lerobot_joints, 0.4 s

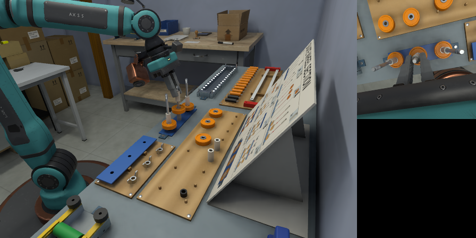R joints -29 -14 115 -13 60 -145, 540 215 104, 38 -1 -93, -3 -100 0, 15. Camera 869 -404 397, -41 77 -49, 90 43 -6
{"j1.pos": -28.8, "j2.pos": -13.8, "j3.pos": 114.8, "j4.pos": -12.8, "j5.pos": 60.2, "j6.pos": -144.9, "grip.pos": 13}

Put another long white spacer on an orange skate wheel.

{"j1.pos": -28.9, "j2.pos": -13.5, "j3.pos": 117.2, "j4.pos": -13.2, "j5.pos": 57.6, "j6.pos": -144.1, "grip.pos": 27}
